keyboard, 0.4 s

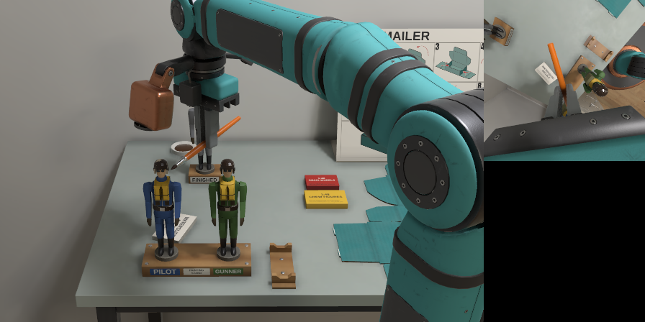R -59 498 1035, 1 100 1, 73 0 -68, 10. Base. Camera 718, 0 46 89, 100 0 0

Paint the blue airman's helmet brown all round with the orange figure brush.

> a11 f1 q4 x10
